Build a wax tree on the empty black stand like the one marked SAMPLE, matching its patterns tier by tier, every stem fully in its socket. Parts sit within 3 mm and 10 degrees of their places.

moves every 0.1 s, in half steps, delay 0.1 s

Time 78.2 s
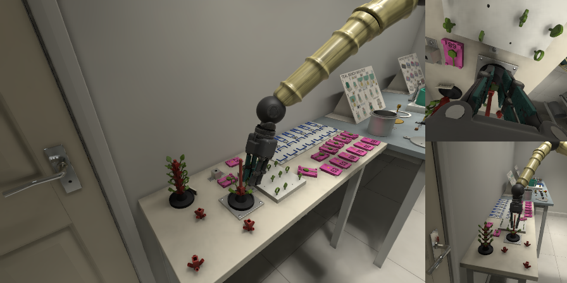C527 R526606386473594480558499418019e635477401

hold
R500498500
R503496500
R504492502e509500506
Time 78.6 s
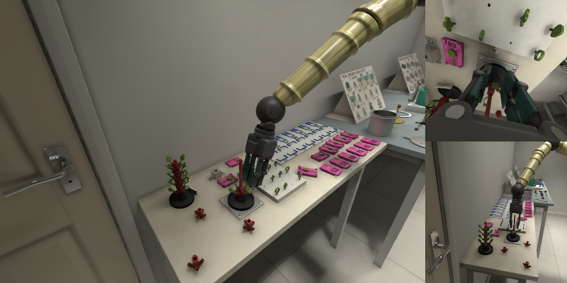C527 R526606386473594480558499419030e635478401

R509480506e520494508
R518460514
R503438528500498500500
R470426544500494497500
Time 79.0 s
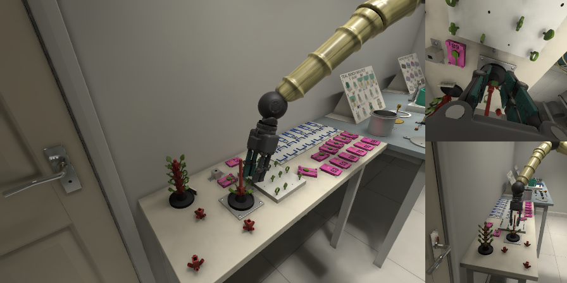C527 R528602388473594480558499419030e639475402

R429434538504480495500e469518495
R396454513507462493500e422542480
R387476473510450490500e389544459
R394490428513444491500e379534441
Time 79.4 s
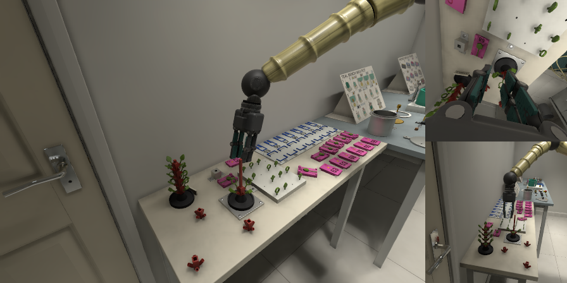C527 R515588395479595478570499429030e633478401

R411500396517440493500e387520431
R431510380518440494500e400512429
R446516376516440496500e412506428
R454518373516440498500e422504428
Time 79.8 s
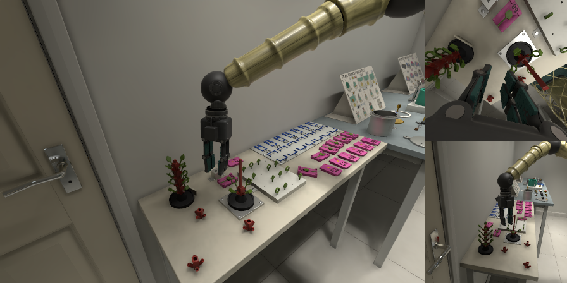C527 R494588373496599485596500471030e604484383

R461524373517442500500e429504428
R465530372517444500500e433506427
R467540381514452502500
R468554390510466503500
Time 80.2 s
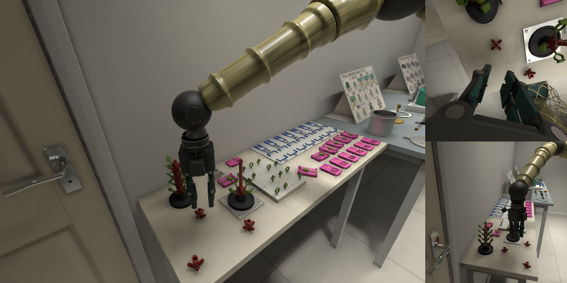C527 R486592349501600495600500509030e593485371

R476562421504482502500e455536454
R487564458e473544480
R495552486
R500530497
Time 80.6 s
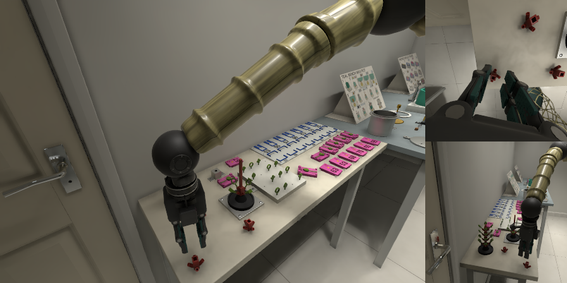C527 R481605331500600500596500526030e582492360

R500510500
hold
hold
hold
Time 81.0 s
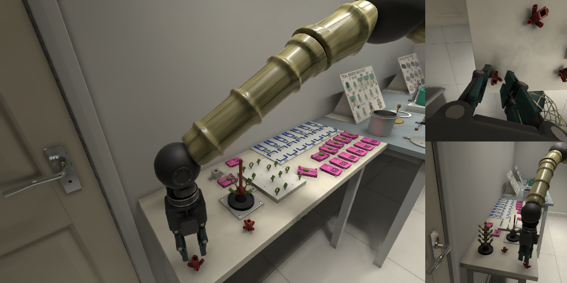C527 R481610330500600500597500526030e581494360

hold
hold
R502508499
R502518499
R499524498
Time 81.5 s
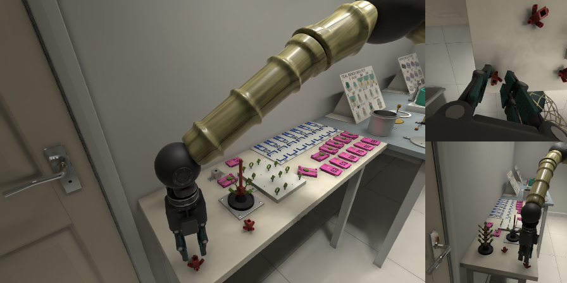C527 R481610331500600500597500526030e581494360

R499524498
R500520500
R500512500
R500506500
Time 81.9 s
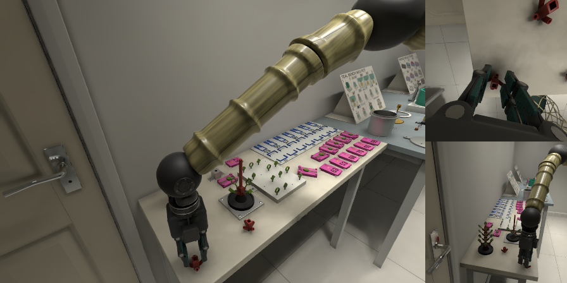C527 R481616330500600500597500526030e580498359

R500502500500500500470
hold
hold
hold
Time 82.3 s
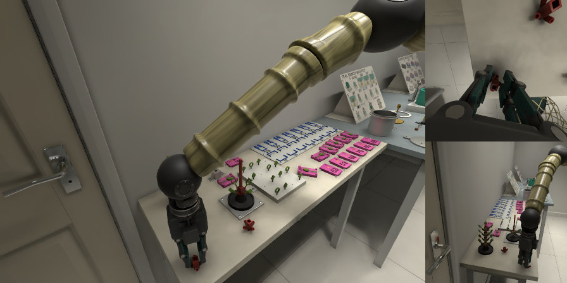C527 R481616330500600500597500526014e580498359

hold
R500496500
R500488500
R501468502e506484505
R502446503500498500500e514470510
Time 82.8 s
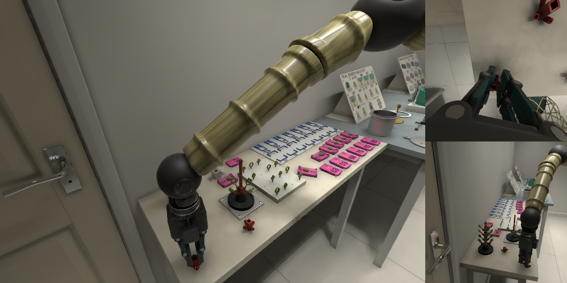C527 R481614330500600500597500526014e581496360

R508424514500488500500e523458518
R517410527500472500500e535452532
R525404546500442500500e551456550
R531408554499416498500e558476564
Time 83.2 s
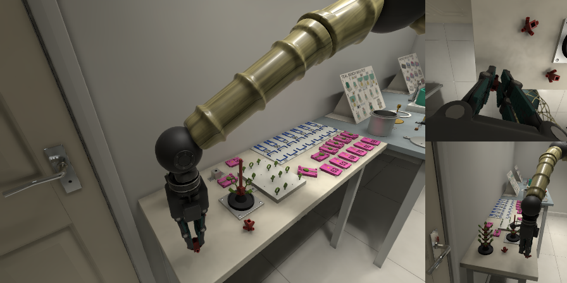C527 R483597335499600500591501542014e589486367

R533414560499406498500e560492570
R534420562500404497500e558494564
R534424564500402497500e557492555
R535426563499402498500e556492551
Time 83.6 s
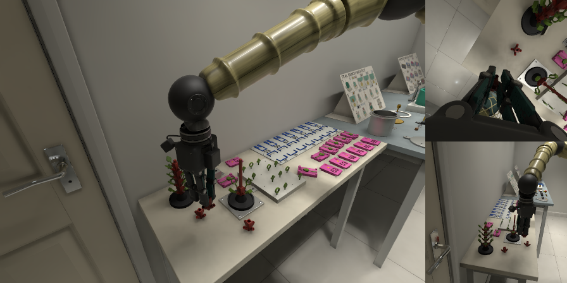C527 R490580346499600500550500586014e599484378

R537432569499404498500e559496551
R541440574500406500500e558498550
R542458576500414500500e557504548
R545480581502430499500e555514546
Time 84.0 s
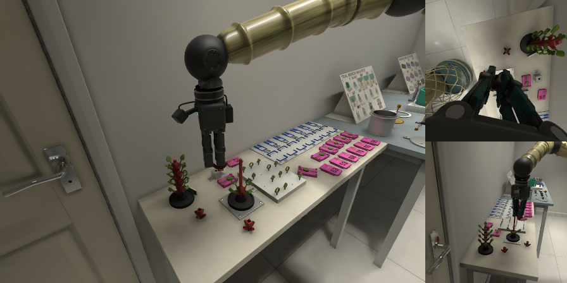C527 R498565361499600500479500598014e612482389

R541506574500450497500
R527532552499472498500
R513540525
R503528505
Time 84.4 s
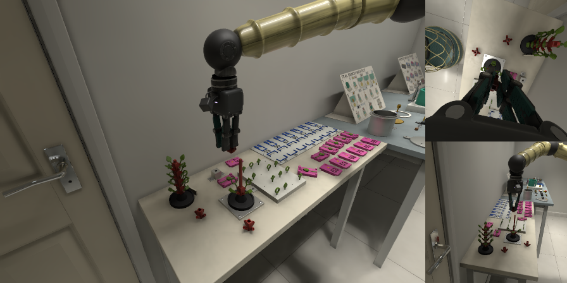C527 R507565376500600499443501582014e622486397

R500512500
hold
hold
hold
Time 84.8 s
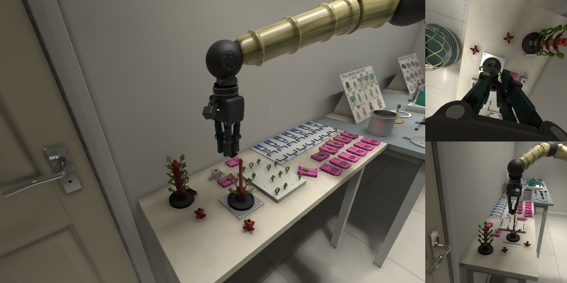C527 R507569377500600499443501582014e622488398

hold
hold
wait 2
R517504500e514500510
R533506498502500499500e526500516
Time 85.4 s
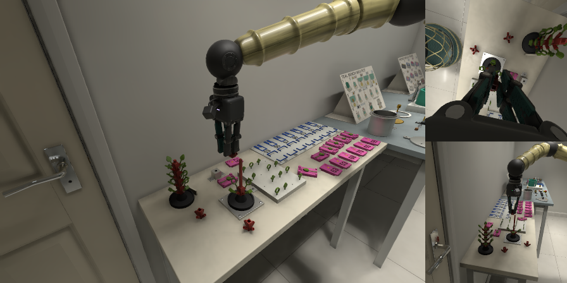C527 R507569377500600499443501582014e622488398

R532504499
R519504499
R507506500
R500506500
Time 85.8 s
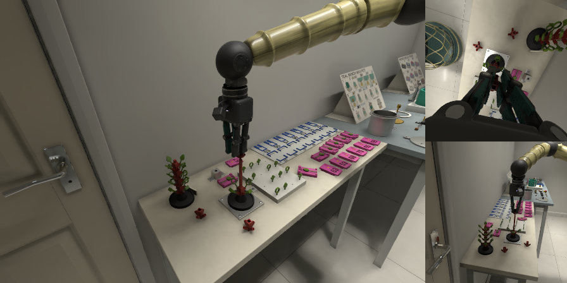C527 R513571377500600500443500582014e627487401

R500508500
R500510500
R500510500
R499508498
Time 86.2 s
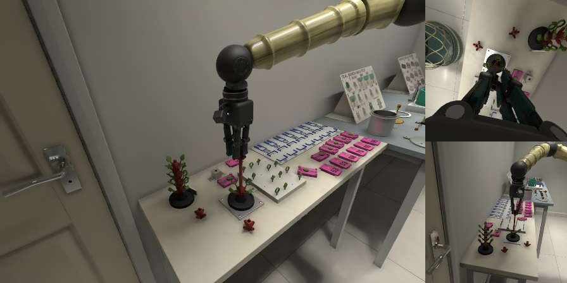C527 R513573377501600500443500582014e626488401

hold
hold
R500500500
hold
hold
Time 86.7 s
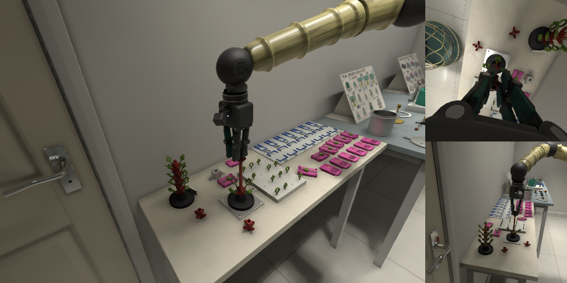C527 R513574377501600500443500582014e626488401

R500506500
R500518500
R500536500e493524505
R500552500e492532506
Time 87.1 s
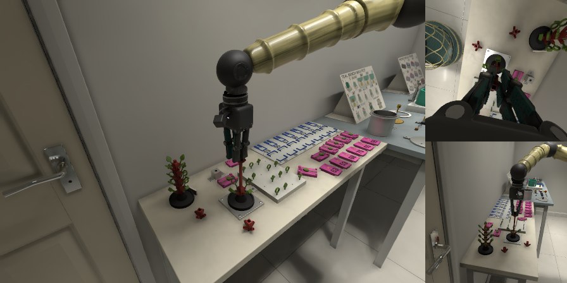C527 R513576377501600500443500582014e626489401

R502562499e491532504
R500562497e490530503
R500558497e490532503
R499552498
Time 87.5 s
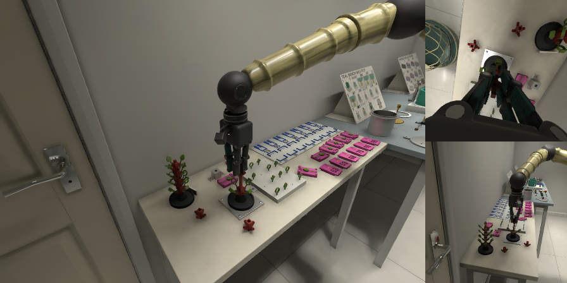C527 R513588377501600500443501582014e624496402

R500540500
R502528499
R502516499
R500506500500498500516
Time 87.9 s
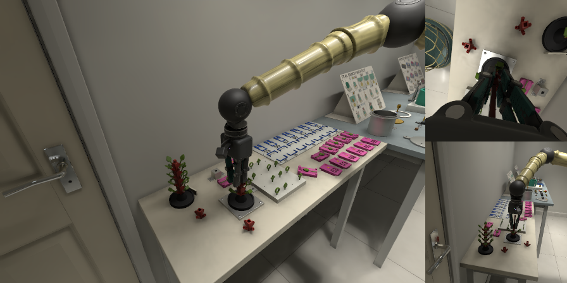C527 R513598377501600500443500582014e623501402

hold
R499500498
hold
hold
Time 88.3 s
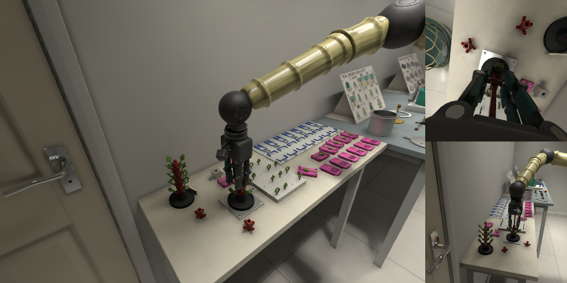C527 R513599377501600500442500582030e622501402

hold
R500496500
R500490500
R500474500e503492500
R500458500e508484501
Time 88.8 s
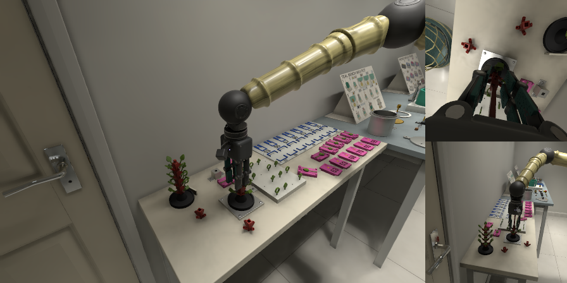C527 R513597377501600500442501582030e623500402

R500438500e509470499
R500422500e512458496
R502414499e515456497
R512416499500496500500e523458501
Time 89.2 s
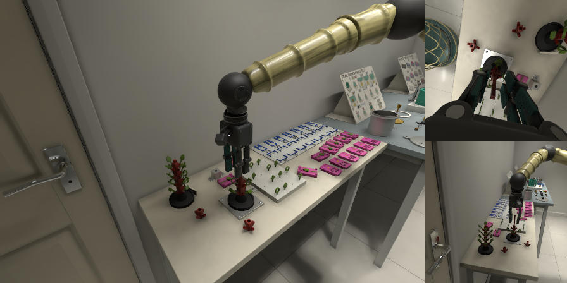C527 R513585377501600500442500582030e625494402

R541438505495476503500e554472520
R569468507490450507500e584498541
R579502510487428509500e593530551
R575530508483414510500e586560551
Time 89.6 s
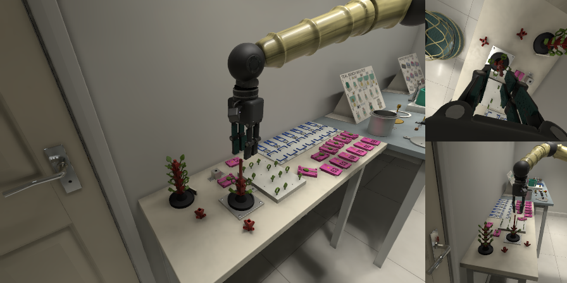C527 R521571377498600497428500569030e636488406

R568550505479408508500e571578545
R562560505478408504500e554584535
R556564502478410501500e528580522
R548568502478410496500e508570511
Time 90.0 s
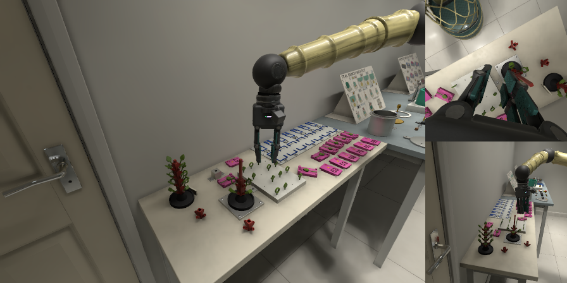C527 R536580379499598482400500508030e652503415

R543572501481416494500e496564505
R536576502487434495500e488556501
R527572503491456494500e486544498
R514558500495480496500e492534499
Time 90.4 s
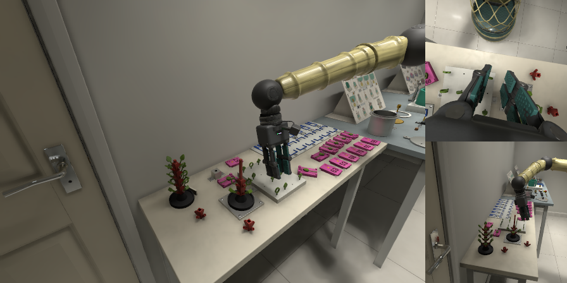C527 R546596379516595472413500450030e652518417

R504540499
R500522500
R500514497
hold
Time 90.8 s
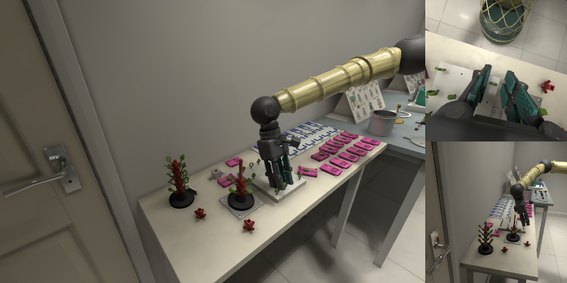C527 R548606380520594471418500443030e651523417

hold
hold
hold
hold
R500508500
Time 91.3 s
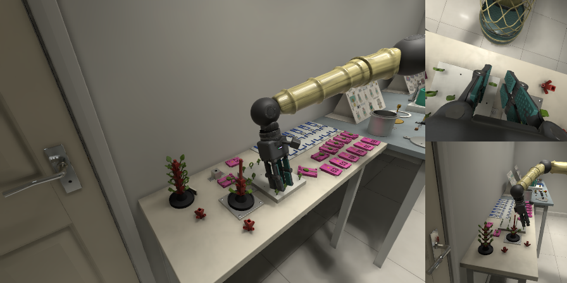C527 R548606380520594472418500443030e651523417

R500516500
R500524500
R500524500
R500518497
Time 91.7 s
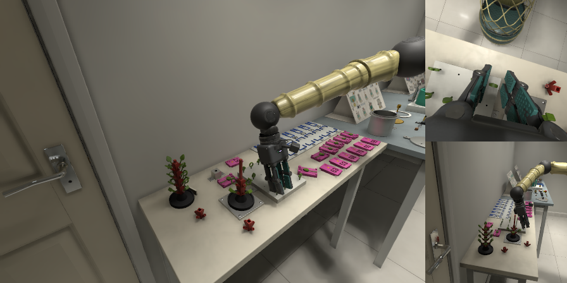C527 R548610380520594471418500443030e650524417

R502512499e500512500
R500506500
R500504500501500502470
hold
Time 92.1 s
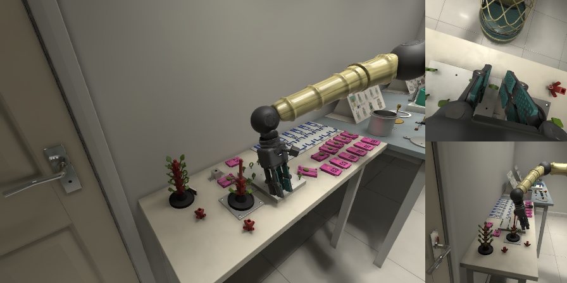C527 R548613380519594472418500443030e650526417

hold
hold
R500498500
R500494500
R499486498
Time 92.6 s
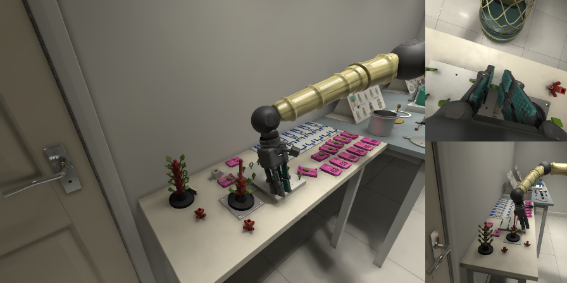C527 R548613380519594472418500443019e650526417

R499462498
R497436495504500502500e506464501
R484414477524500517500e507434500
R469406456548500532500e501408494
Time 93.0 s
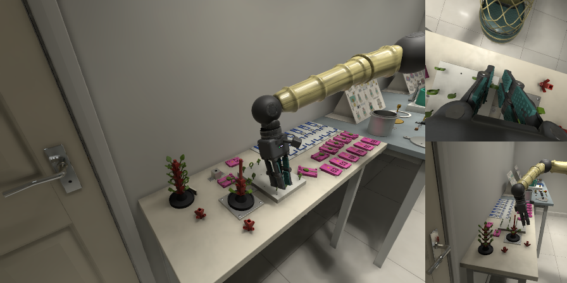C527 R547603379517596476418500443019e651521417

R444424442563500543500e472396481
R426462435568500547500e437416467
R423492454552500539500e424452463
R437520484527500520500e440492474
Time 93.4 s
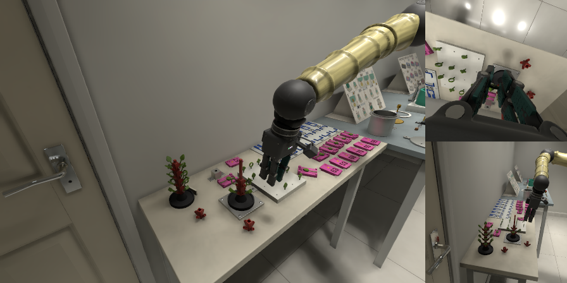C527 R535589367486597521418501443019e645502413

R460528502510500507500e461516486
R480518507e485512496
R492508503
R497502500
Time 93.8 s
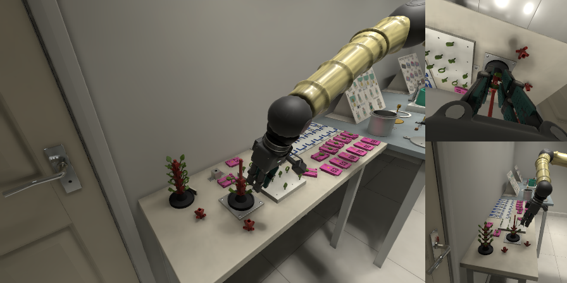C527 R527594367481594528418500443019e635502409

hold
R501502502
hold
R500500500
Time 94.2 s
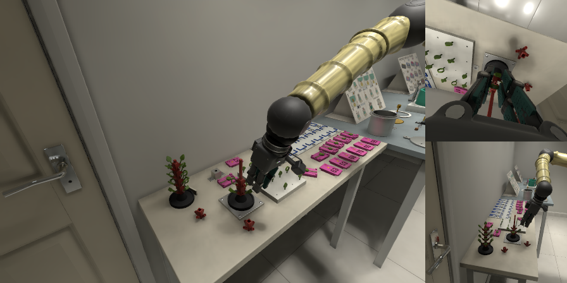C527 R527594367481594528418500443019e635502409

hold
hold
R497500500498498501500
R496502498
R493504497498498501500
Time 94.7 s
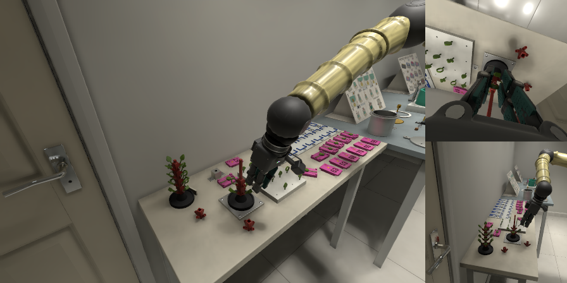C527 R526594367480594528418500442019e635502409

R492506499498498501500
R493506500
R495506503498500501500
R496508505
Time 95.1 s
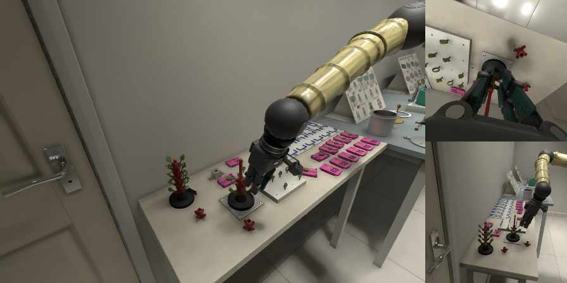C527 R525595367479594526419499442019e635503409

R496510505
R495510506
R493510507e498512501
R495508506
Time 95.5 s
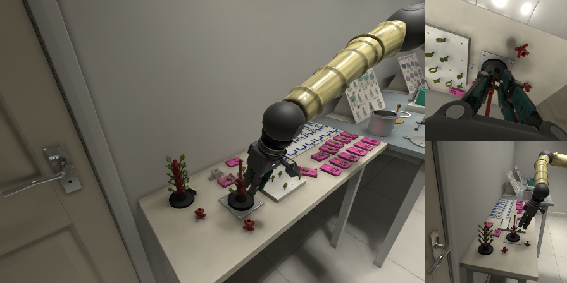C527 R524597368479594526419498442019e634504409

R498504504
R498502501
hold
hold
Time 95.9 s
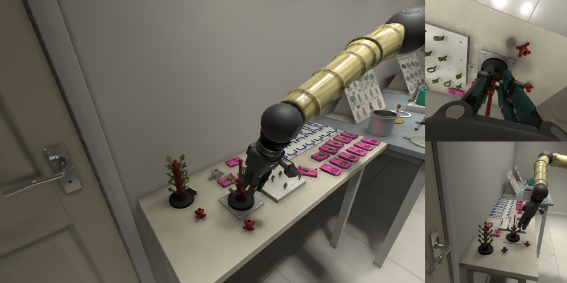C527 R523598369479594526419498442019e634506409

hold
hold
R499498498500500500511
hold
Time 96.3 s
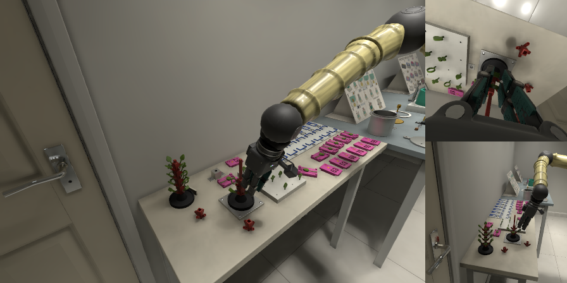C527 R523598369479594526419498442019e634506409

R500500500
hold
R502498499
R502494496
